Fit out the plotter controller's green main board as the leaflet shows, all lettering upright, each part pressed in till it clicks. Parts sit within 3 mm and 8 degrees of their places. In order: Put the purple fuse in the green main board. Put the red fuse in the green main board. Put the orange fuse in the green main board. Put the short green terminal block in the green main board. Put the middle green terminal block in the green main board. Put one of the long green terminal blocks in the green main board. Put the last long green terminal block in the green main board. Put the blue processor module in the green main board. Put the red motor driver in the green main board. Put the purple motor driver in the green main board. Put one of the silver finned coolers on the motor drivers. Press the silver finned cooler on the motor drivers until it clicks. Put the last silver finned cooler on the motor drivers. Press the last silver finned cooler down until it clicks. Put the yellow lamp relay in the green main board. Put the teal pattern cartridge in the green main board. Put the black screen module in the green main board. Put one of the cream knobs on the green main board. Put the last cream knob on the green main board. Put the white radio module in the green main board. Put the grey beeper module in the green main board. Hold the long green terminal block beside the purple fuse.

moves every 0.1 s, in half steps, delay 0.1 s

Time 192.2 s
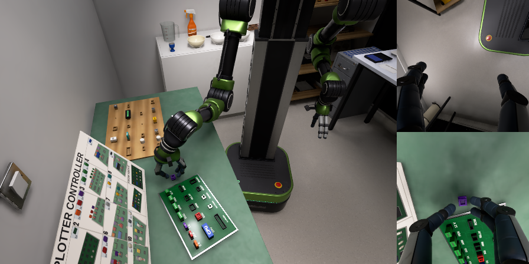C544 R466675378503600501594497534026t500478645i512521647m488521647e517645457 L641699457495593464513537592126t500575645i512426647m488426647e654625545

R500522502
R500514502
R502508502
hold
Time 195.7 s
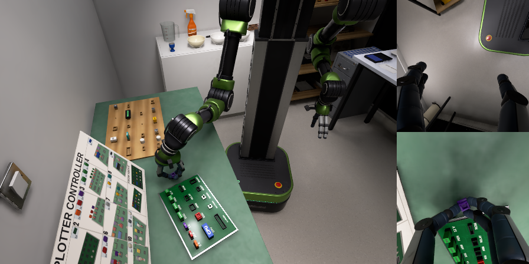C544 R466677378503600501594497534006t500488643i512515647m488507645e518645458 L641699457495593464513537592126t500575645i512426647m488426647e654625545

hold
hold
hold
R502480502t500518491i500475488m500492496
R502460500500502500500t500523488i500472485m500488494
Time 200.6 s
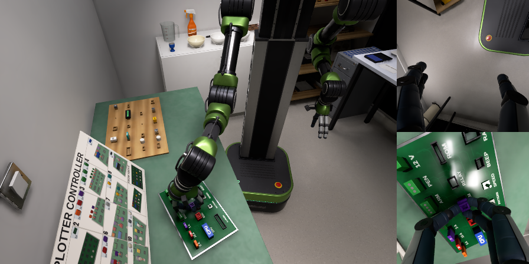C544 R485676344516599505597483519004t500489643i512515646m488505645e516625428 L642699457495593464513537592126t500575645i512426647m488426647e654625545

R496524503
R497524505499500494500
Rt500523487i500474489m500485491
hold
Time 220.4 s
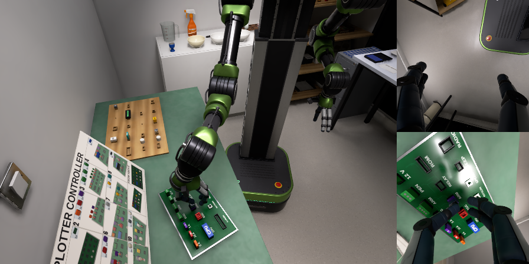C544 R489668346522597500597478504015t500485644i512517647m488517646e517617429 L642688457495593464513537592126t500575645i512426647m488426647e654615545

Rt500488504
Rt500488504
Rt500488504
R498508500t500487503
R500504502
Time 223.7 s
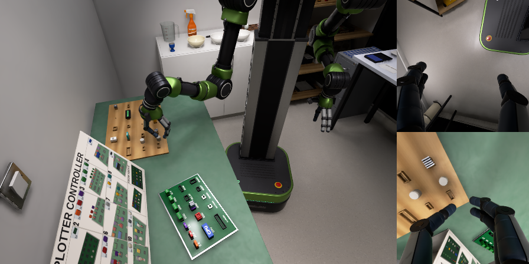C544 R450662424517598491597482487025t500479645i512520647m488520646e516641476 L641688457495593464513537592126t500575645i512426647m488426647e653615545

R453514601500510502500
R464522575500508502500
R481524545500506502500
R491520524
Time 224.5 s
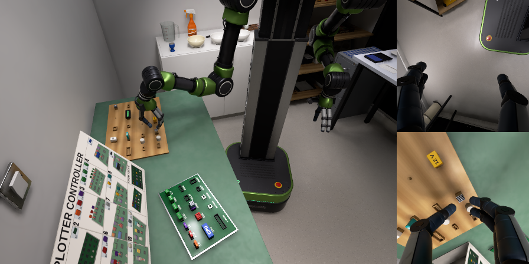C544 R441667442515598490597484481025t500479645i512520647m488520646e519642484 L641688457495593464513537592126t500575645i512426647m488426647e653615545

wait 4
R502500500
hold
hold
R502508500
R500518500
R500526498
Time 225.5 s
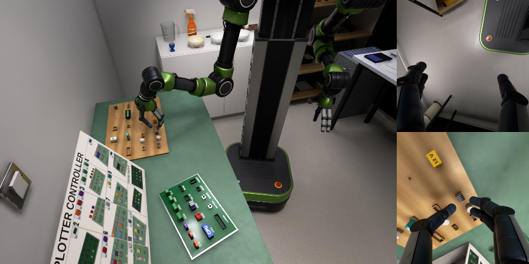C544 R441668441515598490597484481025t500479645i512520647m488520646e519642484 L641688457495593464513537592126t500575645i512426647m488426647e653615545

R500530498
R500532500
R500532500t500504500i500495500m500496500
R500526500t500505500i500494500m500495500
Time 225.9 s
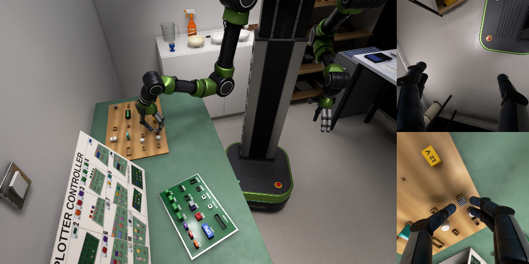C544 R441673441515598490597483481025t500479645i512520647m488520646e520642484 L641688457495593464513537592126t500575645i512426647m488426647e653615545

R502518500
R502510500t500505500i500494500m500495500
Rt500505500i500494500m500495500
Rt500505500i500494500m500495500
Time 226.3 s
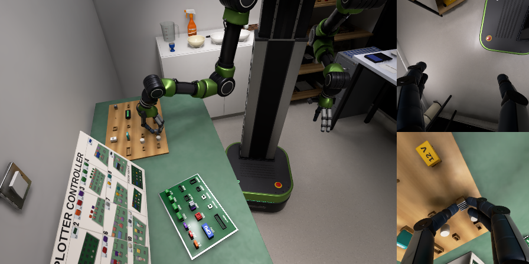C544 R441676441515598490597483481013t500485645i512514647m488515647e521643485 L641688457495593464513537592126t500575645i512426647m488426647e653615545

Rt500499500i500499499m500495500
Rm500495500
Rm500495500
R500500502m500495500
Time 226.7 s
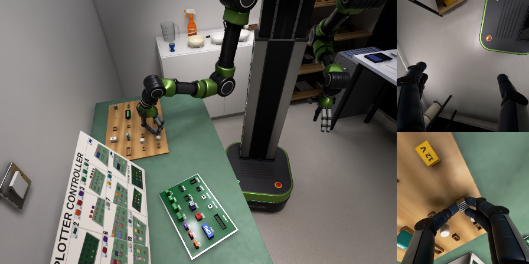C544 R441676441515598490597484481010t500484646i512514647m488509647e521643485 L641688457495593464513537592126t500575645i512426647m488426647e653615545

Rt500503499i500498499m500499499
Rt500508497i500494498m500497498
Rt500513495i500490497m500494497
Rt500512495i500489496m500493497
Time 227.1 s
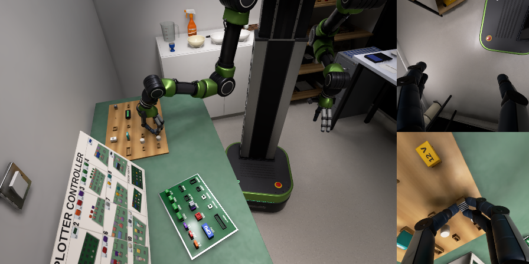C544 R441676441515598490597484481006t500486645i512513647m488505645e521643485 L641688457495593464513537592126t500575645i512426647m488426647e653615545

Ri500488495
R502490500t500515493i500480491m500492496
R502472500t500519490i500476489m500490494
R506450491500498500500t500519490i500476488m500492495
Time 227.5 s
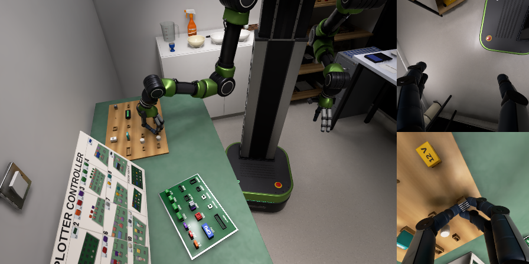C544 R441675441515598490597484481000t500490643i512514647m488498642e521643485 L641688457495593464513537592126t500575645i512426647m488426647e653615545

R511426475500496500500t500519490i500474487m500497499
R525420444500492500500t500516492i500474487m500496498
R544428405500490498500i500473487
R562446371502488498500
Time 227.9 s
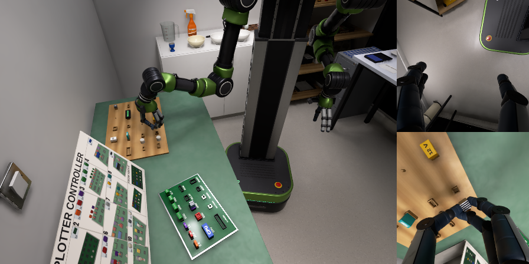C544 R443665436515598491597484483000t500492642i512515647m488494640e518642483 L641688457495593464513537592126t500575645i512426647m488426647e653615545

R571462349502488498500
R576476340502490498500
R577484335500490498500
R579490335500490498500
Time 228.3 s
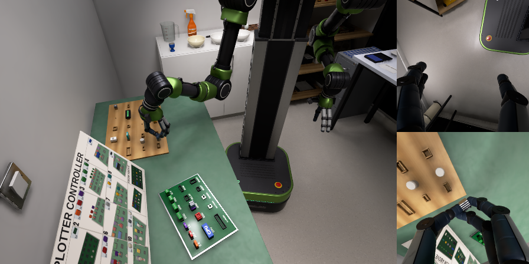C544 R454659413516598493598483489000t500492643i512515647m488493640e515640473 L641688457495593464513537592126t500575645i512426647m488426647e653615545

R581494335500490498500
R581496335500492498500t500515493i500472486
R581498335500492498500
R579498335500492498500
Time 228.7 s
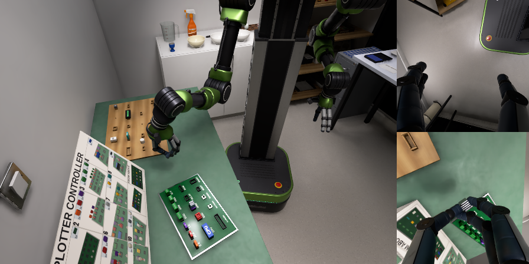C544 R467658386518598494598482494000t500491643i512515647m488493640e514635459 L641688457495593464513537592126t500575645i512426647m488426647e653615545

R579500335500490500500
R577504337500490500500
R577508337498490500500
R571516349498490498500
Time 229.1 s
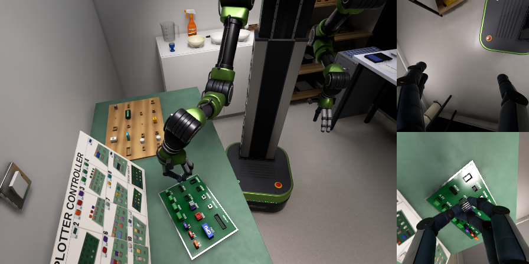C544 R479659359518598497598482499000t500491643i512515647m488493640e515626441 L641688457495593464513537592126t500575645i512426647m488426647e653615545

R565526366498488498500
R549540398500490498500
R532550434500492498500t500514493i500472485
R518550466
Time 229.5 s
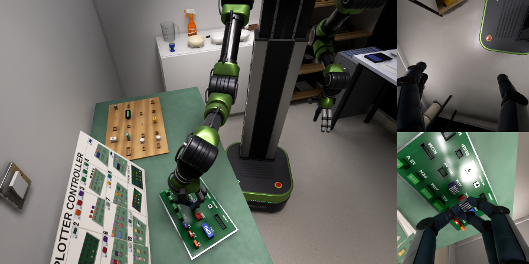C544 R489664338519598498598481505000t500491643i512515647m488493640e517612425 L641688457495593464513537592126t500575645i512426647m488426647e653615545

R507538486
R502524498498498500500
hold
hold
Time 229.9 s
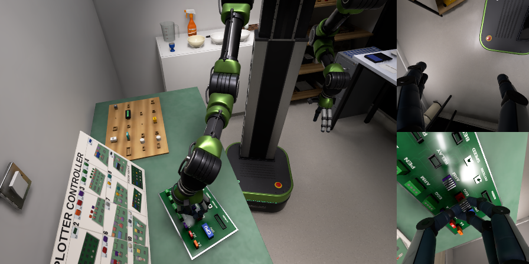C544 R490670335520598498598480507000t500491643i512515647m488493640e517608421 L641688457495593464513537592126t500575645i512426647m488426647e653615546

R500500502498500500500
hold
hold
R500504500507500503500t500514494i500472485
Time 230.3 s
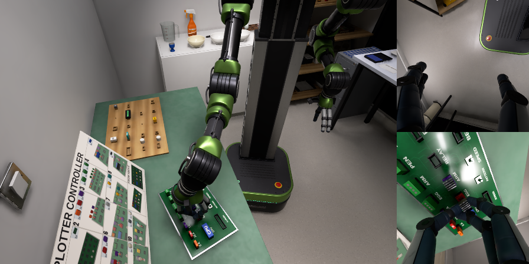C544 R490670335520598498598481507000t500491643i512515647m488493640e517608422 L641688457495593464513537592126t500575645i512426647m488426647e653615545

R500508500513502505500
R500508500513502505500
hold
R500502502504500501500
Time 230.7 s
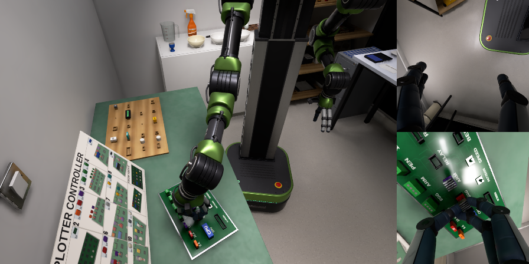C544 R490672335517598503598482505000t500490643i512514647m488493639e517604418 L641688457495593464513537592126t500575645i512426647m488426647e653615545

hold
hold
hold
hold
hold
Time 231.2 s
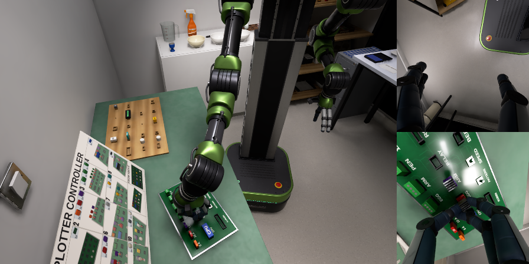C544 R490672335517598505598483505000t500490643i512514647m488493639e517602417 L641688457495593464513537592126t500575645i512426647m488426647e653615546

hold
hold
R499496504t500514494i500471484
hold
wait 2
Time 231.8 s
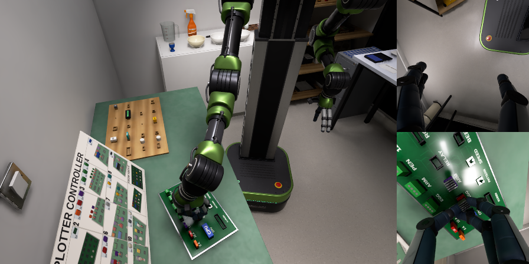C544 R490672335517598505598483505000t500490644i512514646m488492639e517602417 L641688457495593464513537592126t500575645i512426647m488426647e653615545

R500500502500500502500
R502498502503500505500
R502498502504500511500
R502502502
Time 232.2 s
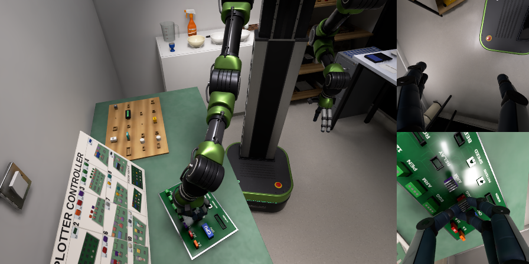C544 R490672335516599505599484505000t500490644i512514646m488492639e518602417 L641688457495593464513537592126t500575645i512426647m488426647e653615545

R503508504
R503508504
R500506502500500502500
R500504502
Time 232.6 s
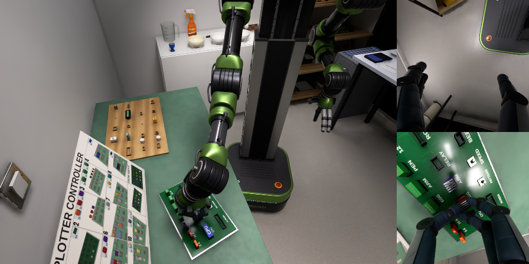C544 R490673335512599507599487505000t500490644i512514646m488492639e519601416 L641688457495593464513537592126t500575645i512426647m488426647e653615545

hold
hold
hold
R500498502t500508497i500483492m500499499
R501496504t500501500i500498500m500499500
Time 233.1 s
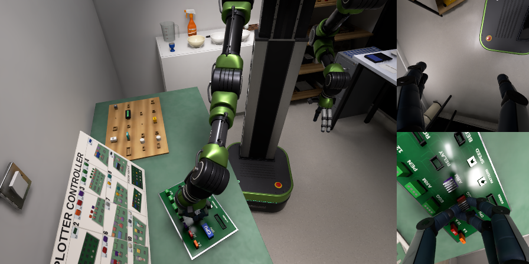C544 R490673335512599507599488505000t500490644i512514646m488492639e519600416 L641688457495593464513537592126t500575645i512426647m488426647e653615545

R503496504t500499500i500501500m500501500
R505496503t500497500i500502500m500503500
Rt500496500i500502499m500505500
Rt500498500i500502500
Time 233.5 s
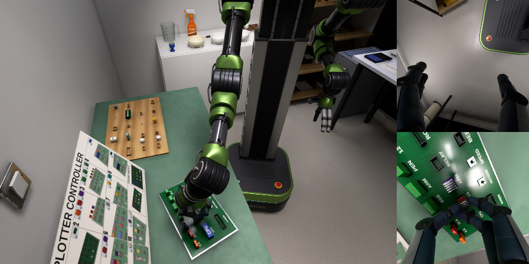C544 R490673335512599507599488505000t500488644i512517647m488493639e519601416 L641688457495593464513537592126t500575645i512426647m488426647e653615545

hold
Rt500498501i500501500m500512504
Rt500498501i500498500m500514505
Rt500497501m500514505
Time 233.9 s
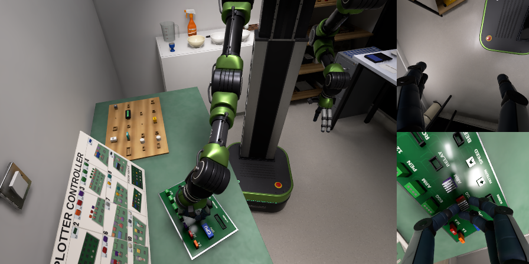C544 R491673335512599507599488505007t500486644i512518647m488501641e519601416 L641688457495593464513537592126t500575645i512426647m488426647e653615545

R500496502t500499500m500507502
R500490502t500499501m500505502
R502482502m500504502
R503474504500500498500t500499501m500505502
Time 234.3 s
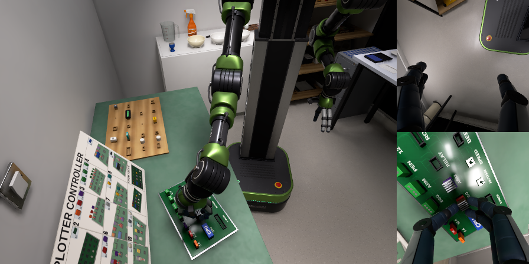C544 R491672335512599507599488505013t500484645i512516647m488511645e519601416 L641688457495593464513537592126t500575645i512426647m488426647e653615546

R503470504t500499500
R506470507497500495500
R507474507496500491500
R512480510496502489500
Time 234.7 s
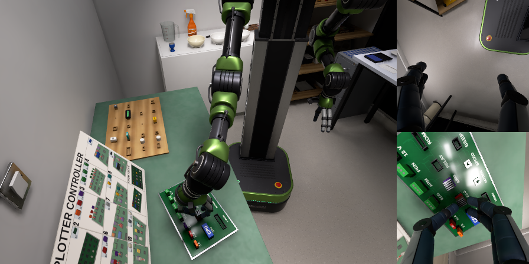C544 R491668336513599506599486505016t500483646i512516647m488515646e519603417 L641688457495593464513537592126t500575645i512426647m488426647e653615545

R512484510493502487500m500501500
R515494511493502487500
R512498510493500487500
R509502506496500489500
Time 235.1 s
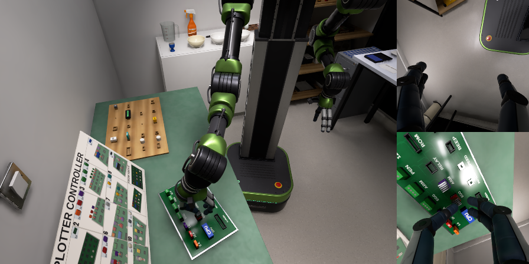C544 R494666337520598502598480504016t500483646i512516647m488516646e519607420 L641688457495593464513537592126t500575645i512426647m488426647e653615545

R505502505
R503500504
hold
hold
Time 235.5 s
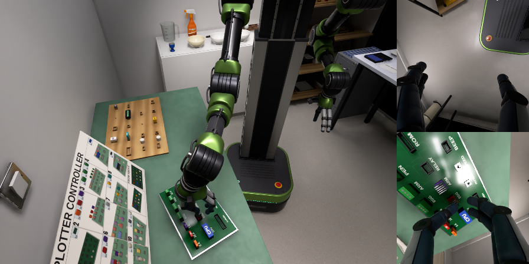C544 R494666337524597501597476505017t500483646i512516647m488516646e518609422 L641688457495593464513537592126t500575645i512426647m488426647e653615545

hold
R502498502
R504498501
R504500501
R504506501
R502510502
R502512502
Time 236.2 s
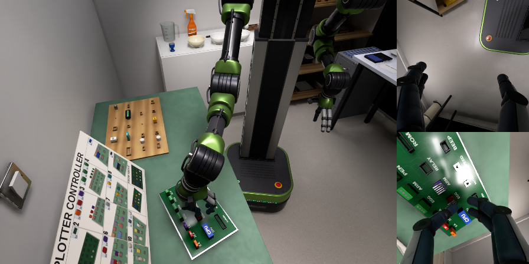C544 R495667337524597501597476505017t500483646i512516647m488516646e518609422 L641688457495593464513537592126t500575645i512426647m488426647e653615545

R503514504
R503516504
R503520504t500497501
R503524504
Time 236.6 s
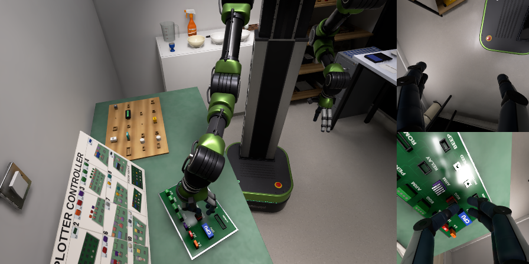C544 R495668337524597501597476505014t500485644i512516647m488516646e518609422 L641688457495593464513537592126t500575645i512426647m488426647e653615545

R505526505t500494502
R505526505502502498500t500493503
Rt500491504
Rt500490505
